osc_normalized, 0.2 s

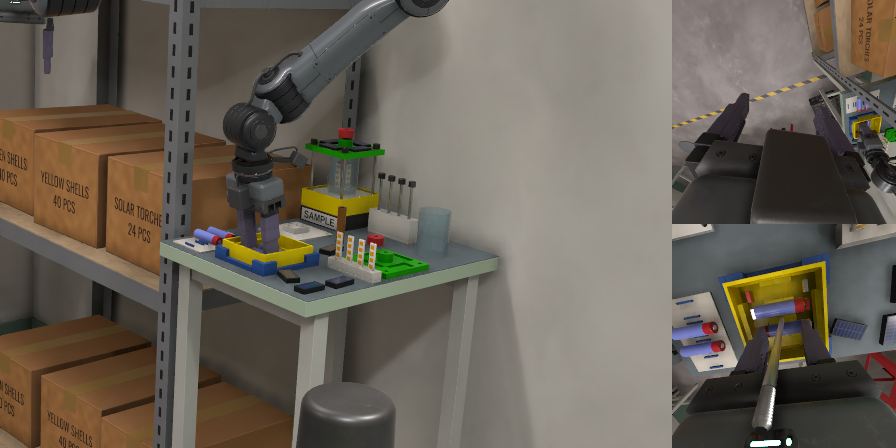R 188 -127 813, 9 -16 -98, -86 -51 0, 46. L 392 279 1072, 0 0 -100, 0 -100 0, 94. Base. Camera -1610 219 1339, 94 -25 -25, -24 -97 8

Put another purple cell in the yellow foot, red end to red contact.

[-0.001, 0.001, 0.002, 0.002, -0.003, 0.001, 0.02, 0.000, 0.000, 0.000, 0.000, 0.000, 0.000, -1.00, 0.000, 0.000, 0.000]
